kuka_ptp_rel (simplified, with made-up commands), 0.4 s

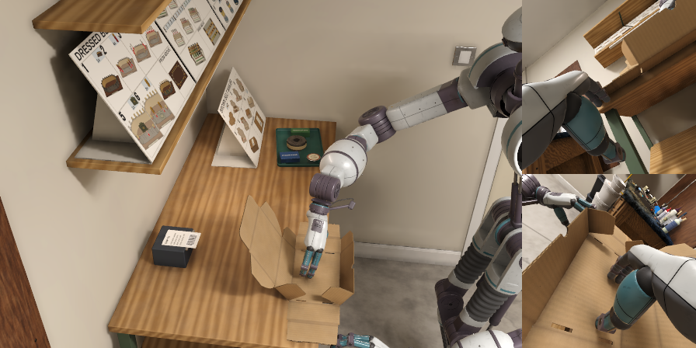R joints 59 23 -74 94 56 -52 -17, 615 137 863, 16 -2 -99, 20 98 2, 82, tips 19 7 153, 29 109 154, 6 109 154. L joints -11 22 4 82 8 43 17, 522 421 762, 93 -8 -35, -35 3 -94, 100, tips 21 2 153, 30 -118 155, 6 -118 154. Torso joints 563. Base. Camera 699 1495 2149, 5 -82 -57, -100 -5 0

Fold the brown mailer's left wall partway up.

R: GRIP(82.5)
L: PTP_REL {A1 -1.64, A2 1.75, A3 1.00, A4 5.86, A5 -0.09, A6 -5.36, A7 -0.21}
